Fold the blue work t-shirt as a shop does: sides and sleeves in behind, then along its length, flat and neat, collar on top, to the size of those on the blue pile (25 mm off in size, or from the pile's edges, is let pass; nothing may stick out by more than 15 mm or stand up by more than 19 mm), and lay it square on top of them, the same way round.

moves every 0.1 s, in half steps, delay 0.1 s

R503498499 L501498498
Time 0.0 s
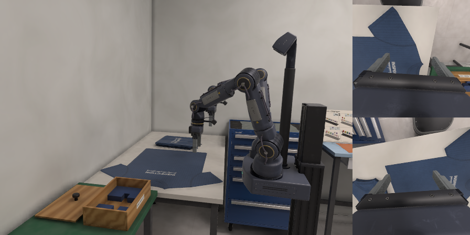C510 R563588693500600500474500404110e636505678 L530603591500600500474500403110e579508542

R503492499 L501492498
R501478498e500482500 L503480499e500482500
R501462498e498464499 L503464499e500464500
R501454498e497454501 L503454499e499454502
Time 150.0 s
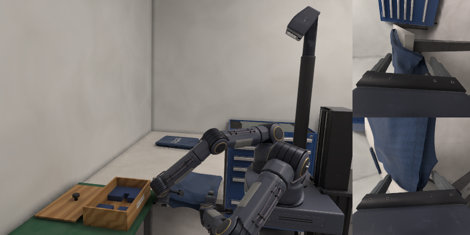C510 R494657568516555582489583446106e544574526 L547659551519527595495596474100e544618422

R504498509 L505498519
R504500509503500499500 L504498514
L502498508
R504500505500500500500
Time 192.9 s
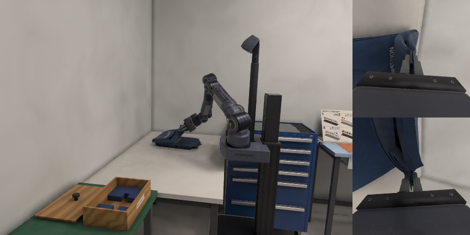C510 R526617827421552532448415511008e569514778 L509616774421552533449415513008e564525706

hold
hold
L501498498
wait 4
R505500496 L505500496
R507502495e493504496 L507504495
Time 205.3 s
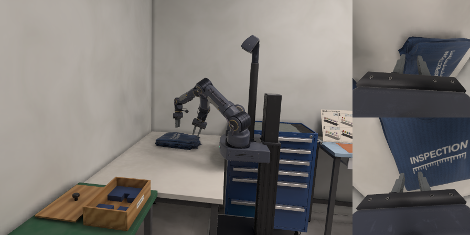C510 R506622827497600499457498410034e548533766 L542625764473595518408469525031e549523691

R480504498501484498500
R485504498501486498500
R488502497501488498500
R489502498501490498503
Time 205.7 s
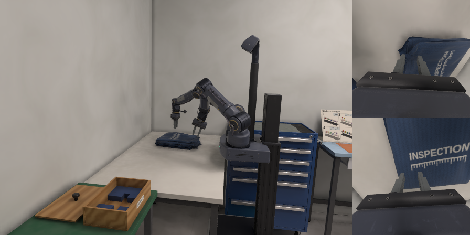C510 R502623827499600500468500405037e547537768 L542625764473595518408469525031e549522691

hold
hold
hold
hold
hold
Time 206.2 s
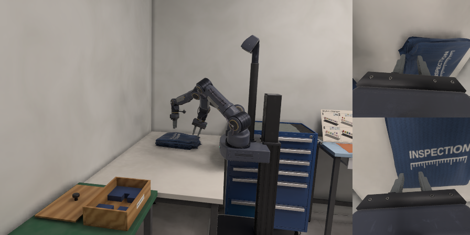C510 R501624827500600500471500404037e546538768 L542625764473595518408469525031e549523691

R502500497
R504504498500500500497
R503508499
R503510499
R504512498
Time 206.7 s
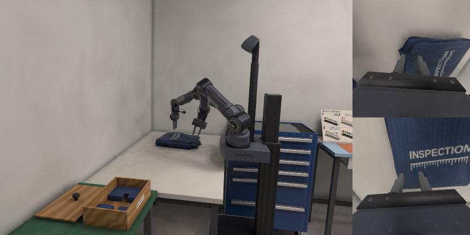C510 R501625827500600500471500404037e546539768 L542625764473595518408469525031e549523691

R505516499
R505518499
R503518499500500500497
R503518499
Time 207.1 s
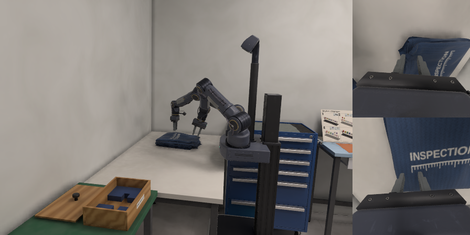C510 R501629828500600500471500404031e545540769 L542625764473595518408469525031e549523691

R503518499
R504520498e501506510
R504520498e502504513
R504518498e502504513
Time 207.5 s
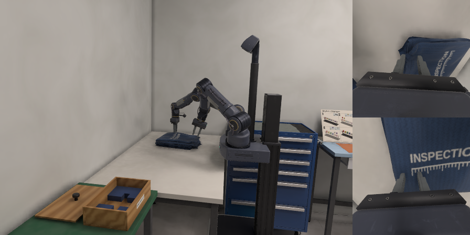C510 R502633828500600500471500404031e545542770 L542625764473595518408469525031e549523691

R504518498e500508512
R502518497500500500497e502508513
R502516497e500508512
R501514498e499508509
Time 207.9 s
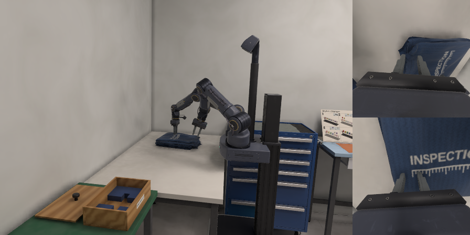C510 R502638827500600500471500404031e545543772 L542625764473595518408469525031e549523691

R501512498
R503510499
R502506497
hold
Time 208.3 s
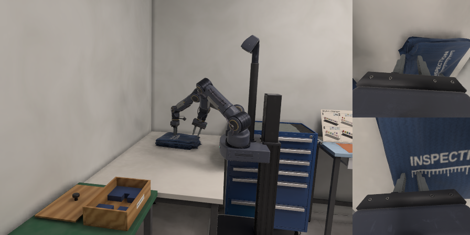C510 R502640828500600500471500404028e545544773 L542625764473595518408469525031e549523691

hold
R501500498500500500503
hold
hold
hold
